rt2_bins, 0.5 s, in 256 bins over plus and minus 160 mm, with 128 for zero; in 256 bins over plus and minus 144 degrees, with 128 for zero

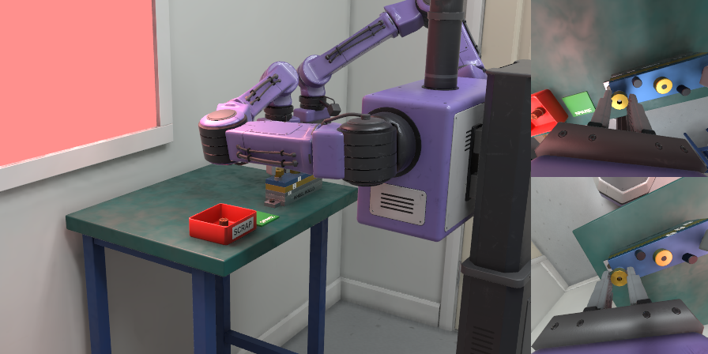R 468 -207 89, 0 0 -100, 16 99 0, 28. L 461 -51 88, 0 0 -100, -41 -91 0, 28. Base. Camera -454 1236 538, 57 -77 -29, -80 -60 1

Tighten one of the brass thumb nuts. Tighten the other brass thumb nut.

0 128 128 128 128 128 128 254 128 128 128 128 128 153 138 128 128 128
